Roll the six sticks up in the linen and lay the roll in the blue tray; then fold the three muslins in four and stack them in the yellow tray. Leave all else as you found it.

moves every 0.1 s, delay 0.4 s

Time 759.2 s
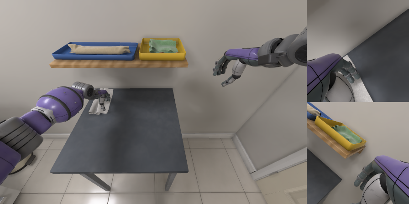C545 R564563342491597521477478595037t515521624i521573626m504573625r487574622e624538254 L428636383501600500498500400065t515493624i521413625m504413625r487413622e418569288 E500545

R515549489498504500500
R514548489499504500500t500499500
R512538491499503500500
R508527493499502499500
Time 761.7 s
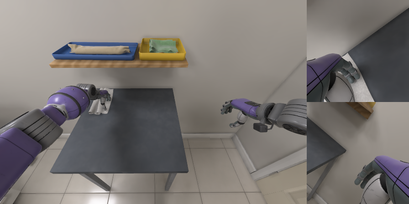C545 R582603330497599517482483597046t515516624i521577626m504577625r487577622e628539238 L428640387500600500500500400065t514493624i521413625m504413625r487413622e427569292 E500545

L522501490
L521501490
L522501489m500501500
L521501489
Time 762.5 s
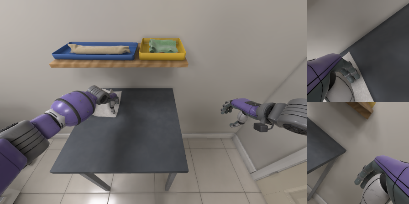C545 R582603330497599517482483597046t515516624i521577626m504577625r487577622e628539238 L444640379500600501500501400066t515493624i521413625m504412626r487413622e419572286 E500545

hold
L500501500
hold
L502501499500500500500m500501500
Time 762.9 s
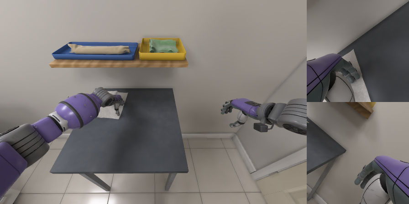C545 R582603330497599517482483597046t515516624i521577626m504577625r487577622e628539238 L450640376500600501500501400066t515493624i521413625m504413625r487413622e419574285 E500545

L505501497
L511501495
L517501493500500500500
L522501491
L522501491m499500500
L523501491
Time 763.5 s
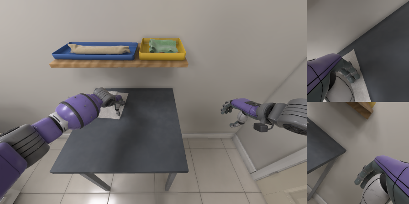C545 R582603330497599517482483597046t515516624i521577626m504577625r487577622e628539238 L451640375500600501500501400065t515493624i521413625m504413625r487413622e419575284 E500545

L522501491e505502501
L522501491
R500500500 L522501491m500499500
L522501491
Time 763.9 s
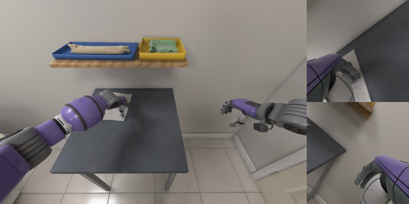C545 R582603330497599517482483597046t515516624i521577626m504577625r487577622e628539238 L459640372500600501500501400065t515493624i521413625m504414625r487413622e420577284 E500545

L522501491
L522501491
L522501491m501500501
L522501491
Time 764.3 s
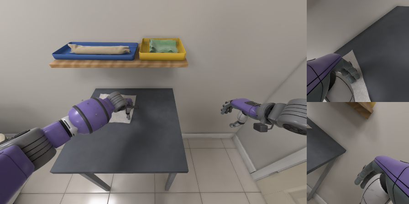C545 R582603330497599517482483597046t515516624i521577626m504577625r487577622e628539238 L467640369500600501500501400065t515493624i521413625m503414625r487413622e423578284 E500545

L522501491
L522502491
L522502491500500500500
L522502491e510502502
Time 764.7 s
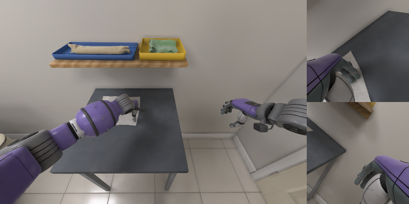C545 R582603330497599517482483597046t515516624i521577626m504577625r487577622e628539238 L476640365500600501500501400066t515493624i521413625m503413625r487413622e426580284 E500545

L520501491m500501500
L514501494
hold
hold
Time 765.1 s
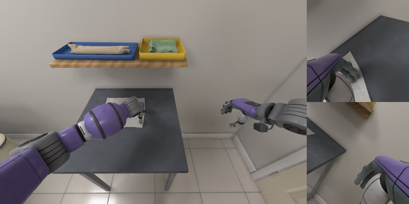C545 R582603330497599517482483597046t515516624i521577626m504577625r487577622e628539238 L485640362500600501500501400066t515493624i521413625m504412626r487413622e431583284 E500545

hold
L502501499
L504501496
L508501490
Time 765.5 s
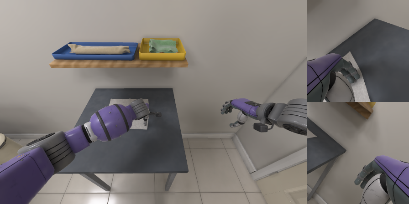C545 R582603330497599517482483597046t515516624i521577626m504577625r487577622e628539238 L491640358500600501500501400065t515493624i521413625m504413626r487413622e433583285 E500545

L512501485
L515501483500499500500
L516501482
L515501483500499500500
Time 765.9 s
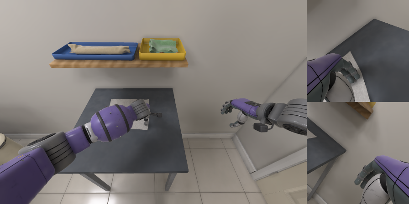C545 R582603330497599517482483597046t515516624i521577626m504577625r487577622e628539238 L493640357500600501500501400065t515493624i521413625m504413626r487413622e434583285 E500545

L514501483
L515501482m500500499
L515501482500499500500e506504498
L515501482t501501501
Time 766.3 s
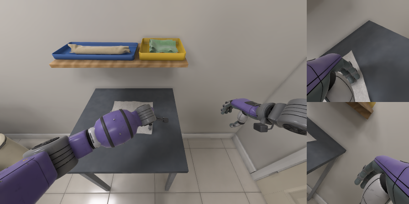C545 R582603330497599517482483597046t515516624i521577626m504577625r487577622e628539238 L499640350500600501501501400065t515493624i521413625m504413626r487413622e435586283 E500545

L515501483500499500500
L515501482m500500501
L515502482500499500500
L515502482
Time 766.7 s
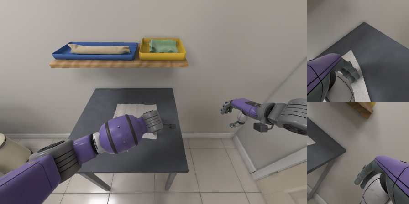C545 R582603330497599517482483597046t515516624i521577626m504577625r487577622e628539238 L505640343500600501502501400065t515493624i521413625m504413625r487413622e438588282 E500545

L515502482
L515502482500499500500
L515502482t501498500i500504501m500502500r500504500
L515502483t501491499i500507500m500504499r500506500
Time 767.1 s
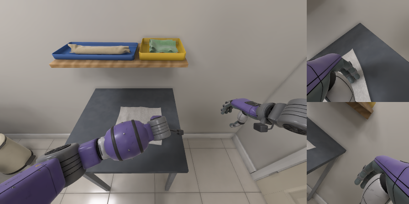C545 R582603330497599517482483597046t515516624i521577626m504577625r487577622e628539238 L511640336500600501504501400066t515493625i521413625m504413625r487413622e441590280 E500545

L515502482t501485499i499511500m500505499e510503498
L515502482500499500500i500509499m500506499r500506500
L514501483i500507499m500507500r500509500
L510501489t501499500i500505500m500507501r500510500
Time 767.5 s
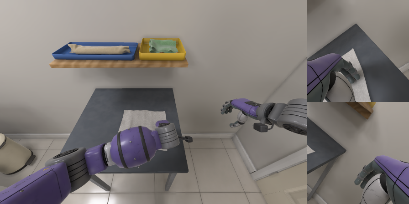C545 R582603330497599517482483597046t515516624i521577626m504577625r487577622e628539238 L517640329500600501505501400063t514492625i521415626m504414625r487415622e446593278 E500545

L504501496m500506500r500508500
Li500503500m500504500r500506500
Lm500504500r500505500
Lt500502500
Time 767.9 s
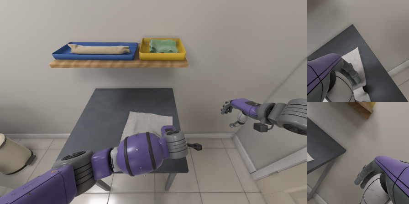C545 R582603330497599517482483597046t515516624i521577626m504577625r487577622e628539238 L523640321500600501505501400039t515478624i521426625m504422625r487424622e450594277 E500545

Li500501500r500502500
Lm500501500r500502500
hold
hold
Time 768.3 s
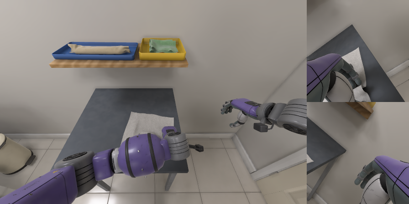C545 R582603330497599517482483597046t515516624i521577626m504577625r487577622e628539238 L523640321500600501505501400035t515478624i521429625m504428625r487432622e451595277 E500545

L500500500
L500499500
L500497500
L500494500
L496491500500502500500i500497500m500497500r500497500
L490489501500505500500i500496500r500491500
R494503499500498500500 L479487501500509500500t500506500i500491500m500492500r500487500
R486508497499495500500 L470483501499514500500t500501500i500497500m500497500r500493500
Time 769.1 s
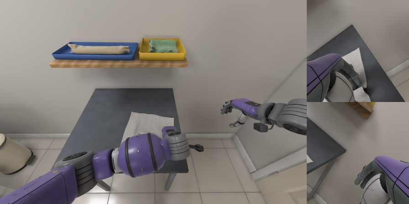C545 R582603330497599517482483597046t515516624i521577626m504577625r487577622e628539238 L523639321500600501505501400035t515480624i521430625m504429625r487435622e451595277 E500545

R474514494498491500500 L466485501499516500500t500506500i500495500m500494500r500493500e453484503
R465519492498488499500t500502500i500498500m500499500r500499500 L467489501499517500500i500496500r500495500
R460522491497485499500t500504500i500497500r500498500e494513521 L469494501499518500500
R459523491497485499500t500501500i500499500r500499500 L472498501499518500500t500499500i500501500m500501500r500501499
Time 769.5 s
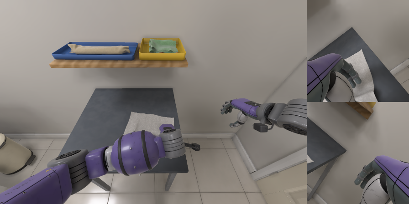C545 R582603330497599517482483597046t515516624i521577626m504577625r487577622e628539238 L520636321500600501501501400039t515480624i521427625m504427625r487429622e444593277 E500545

R460521492497485499500t500501500m500498500r500499500 L473500501500517500500t500495500m500501500
R459522491497484499500 L473501500500517500500t500499500i500501500r500501500
R459519492497484499500m500499500 L472501500500517500500t500497500i500501500m500501500r500501500
R458518492498484498500 L472501500499518500500t500500501
